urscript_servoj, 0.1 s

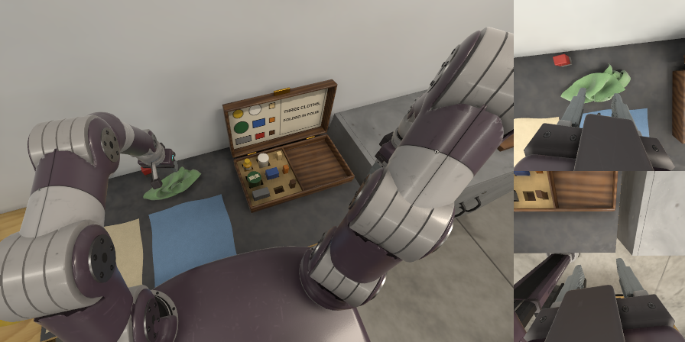R joints 50 13 17 111 0 38 -65, 281 -452 257, 0 0 -100, 26 -97 0, 61. L joints -3 22 52 72 -1 17 -9, 534 166 139, 31 -1 -95, -21 -98 -6, 49. Torso joints 834. Base. Head -14 57. Camera 10 -19 836, 52 -13 -84, -25 -97 0
servoj([0.8726, 0.2269, 0.2985, 1.9431, 0.0009, 0.6708, -1.1319]) # right
rq_move(89) # right
servoj([-0.0470, 0.3873, 0.9020, 1.2488, -0.0112, 0.2911, -0.1600]) # left
rq_move(122) # left
set_torso([0.834])
set_base([0.000, 0.000, 0.0000])
set_head([-0.2500, 0.9998])

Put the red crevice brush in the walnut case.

servoj([0.8711, 0.2250, 0.2991, 1.9443, -0.0038, 0.6659, -1.1270]) # right
servoj([0.0235, 0.4109, 0.8921, 1.2194, -0.0339, 0.2683, -0.0668]) # left
rq_move(114) # left
set_base([0.000, 0.000, 0.0001])
